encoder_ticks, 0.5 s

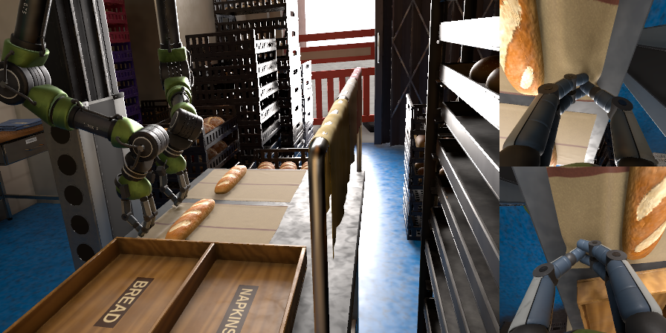R joints -5 -35 103 3 -105 5, 147 -209 30, 6 0 -100, 100 0 6, 0, tips 0 -4 145, 12 0 147, -12 0 146. L joints -61 -15 91 32 -95 59, 148 -8 31, 5 0 -100, -100 0 -5, 0, tips 0 4 144, 12 0 146, -12 0 146. Torso joints 825. Base. Camera 716 -1063 470, -29 91 -29, 96 28 -8
1988,1655,3223,2088,854,2108,0,0,-4,145,12,0,147,-12,0,146,1352,1875,3089,2410,963,2715,0,0,4,144,12,0,146,-12,0,146,825,0,0,2048

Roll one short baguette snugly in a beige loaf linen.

1984,1640,3260,2088,844,2114,0,0,-5,146,12,4,147,-12,4,146,1348,1867,3125,2402,946,2734,0,0,5,145,12,-4,146,-12,-4,146,825,0,0,2048
